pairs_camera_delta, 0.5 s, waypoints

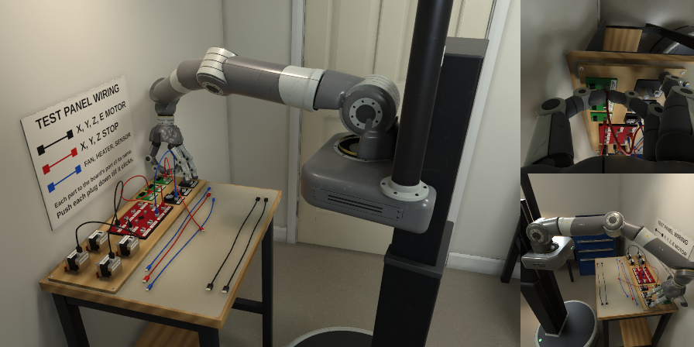R -332 -1 1456, -4 97 25, 96 11 -25, 2, tips 0 -14 158, 30 95 176, 0 11 161, -30 95 176. Base. Camera 694, -1 -89 -45

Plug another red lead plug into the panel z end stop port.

position x=+1 y=+8 z=+3 rotation rx=-0.5 ry=+0.3 rz=-0.3 grip=-2 thumb thumb_x=+0 thumb_y=+18 thumb_z=-12 index index_x=+0 index_y=-1 index_z=+0 middle middle_x=+0 middle_y=-29 middle_z=-20 ring ring_x=+0 ring_y=+0 ring_z=+0 | base forward=+0 left=+0 turn_left=+0.0
